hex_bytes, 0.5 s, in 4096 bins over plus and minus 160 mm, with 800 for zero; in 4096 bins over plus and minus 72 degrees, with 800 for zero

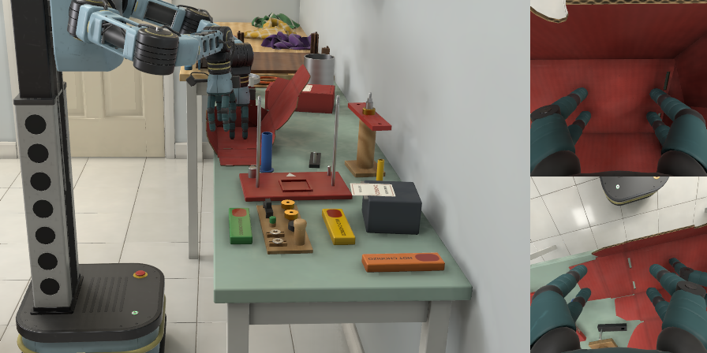R -99 556 1905, 8 100 -1, 15 0 99, 82, tips 19 -49 131, 19 49 131, -19 49 131, -19 -49 131. L -64 628 2070, 0 100 0, -6 0 100, 82, tips 18 49 131, 19 -49 131, -19 -48 131, -19 49 131. Base. Camera 644, 1 35 94, 100 -2 0

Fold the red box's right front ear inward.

9AE6498098107BE8F543F800800800800800800800800800800800800817A5A7F780080080045680080080080080080080080080080080D7FD8017FF7FE
